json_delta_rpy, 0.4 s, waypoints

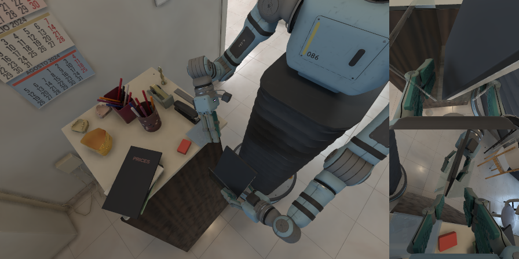R 382 -150 1082, 31 58 -75, 83 21 51, 35. L 440 -1 907, -7 -82 -56, -100 8 1, 70. Camera 624 60 1661, -31 -41 -86, -71 70 -8

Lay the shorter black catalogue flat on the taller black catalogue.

{"right": {"position": {"x": -17.3, "y": 23.7, "z": 11.6}, "rotation": {"roll": 12.9, "pitch": 12.3, "yaw": -9.4}, "grip": 0.26}, "left": {"position": {"x": -0.4, "y": 0.3, "z": 1.1}, "rotation": {"roll": -0.2, "pitch": 0.0, "yaw": 0.0}, "grip": 0.50}}
